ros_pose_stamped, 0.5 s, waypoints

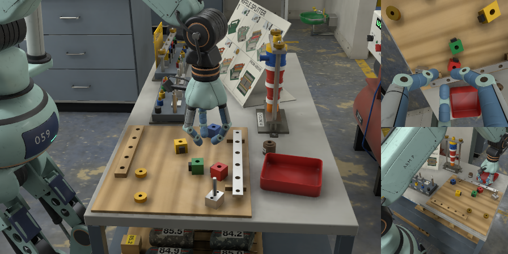R 562 -29 133, -1 1 -100, 51 86 0, 24, tips 0 -20 147, 18 10 146, -18 10 146. Base. Camera 861 -841 634, -34 81 -48, 93 37 -3
pose: {position: {x: 0.5624, y: -0.0293, z: 0.1334}, orientation: {x: -0.267, y: -0.964, z: -0.003, w: 0.008}}
gripper: {position: 0.0242}
thumb: {thumb_x: 0.0000, thumb_y: -0.0198, thumb_z: 0.1466}
index: {index_x: 0.0176, index_y: 0.0100, index_z: 0.1461}
middle: {middle_x: -0.0176, middle_y: 0.0101, middle_z: 0.1464}
base: {forward: 0.0000, left: 0.0000, turn_left: 0.000}

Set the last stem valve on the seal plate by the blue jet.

pose: {position: {x: 0.6090, y: -0.1038, z: 0.1002}, orientation: {x: -0.274, y: -0.962, z: 0.000, w: 0.004}}
gripper: {position: 0.0245}
thumb: {thumb_x: 0.0000, thumb_y: -0.0199, thumb_z: 0.1464}
index: {index_x: 0.0177, index_y: 0.0101, index_z: 0.1460}
middle: {middle_x: -0.0176, middle_y: 0.0102, middle_z: 0.1464}
base: {forward: -0.0001, left: -0.0001, turn_left: 0.000}
